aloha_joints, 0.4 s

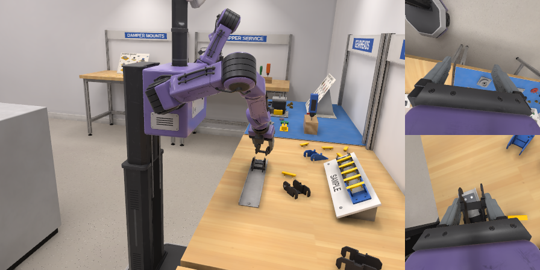R joints 115 24 52 121 77 19 18, 401 67 98, 13 64 -76, 98 -20 0, 55. L joints 154 6 -102 110 53 -85 -88, 78 613 305, 0 0 -100, 0 100 0, 94. Torso joints 742. Base. Camera 425 -1237 537, -21 93 -30, 97 22 2
[2.683, 0.112, -1.773, 1.924, 0.928, -1.483, -1.538, 1.00, 2.015, 0.421, 0.914, 2.105, 1.337, 0.340, 0.310, 0.58, 0.742, 0.000, 0.000, 0.000]

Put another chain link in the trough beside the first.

[2.683, 0.114, -1.772, 1.923, 0.929, -1.481, -1.539, 1.00, 1.956, 0.783, 0.866, 2.208, 1.764, 0.457, -0.568, 0.48, 0.742, 0.000, 0.000, 0.000]
